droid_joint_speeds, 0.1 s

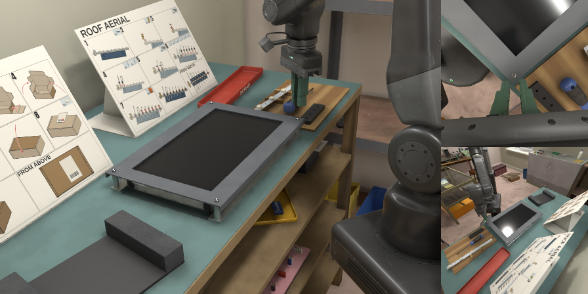R joints -17 20 102 0 58 105, 445 49 97, 0 0 -100, 100 2 0, 15. Torso joints 354. Base. Camera -507 599 549, 83 -30 -47, -36 -93 -4

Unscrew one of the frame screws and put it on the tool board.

[0.01, 0.07, 0.04, 0.01, -0.11, 1.86, 0.87, 0.000, 0.000, 0.000, 0.00]
